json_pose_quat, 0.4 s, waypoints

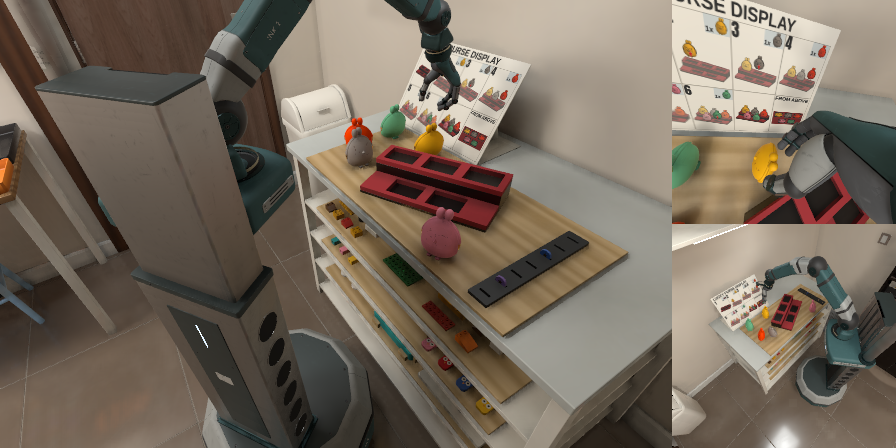R 620 -268 995, 4 46 -89, 35 -84 -42, 42, tips 15 18 124, 21 75 125, 4 76 125. Base. Camera -439 -507 1440, 67 38 -63, 42 -90 -9
{"arm": {"position": [0.620, -0.268, 0.995], "rotation": [0.230, -0.956, -0.170, -0.062], "gripper": 0.042, "thumb": [0.015, 0.018, 0.124], "index": [0.021, 0.075, 0.125], "middle": [0.004, 0.076, 0.125]}, "base": [0.000, 0.000, 0.000]}

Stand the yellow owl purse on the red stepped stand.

{"arm": {"position": [0.616, -0.272, 0.986], "rotation": [0.300, -0.928, 0.196, -0.100]}}
